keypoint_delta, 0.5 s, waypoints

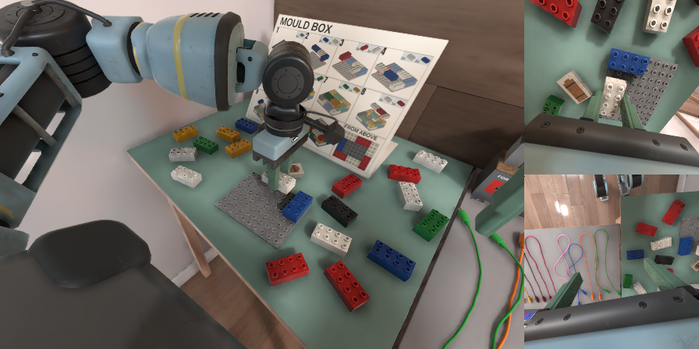R 251 164 79, 0 100 0, -82 0 57, 110. L 35 324 326, -1 100 0, -62 -1 -79, 31. Base. Head 35 44. Camera 374, 0 69 72, 100 0 0

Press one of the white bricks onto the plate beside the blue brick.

R500500500 L500518500520501524482500476 B500500500
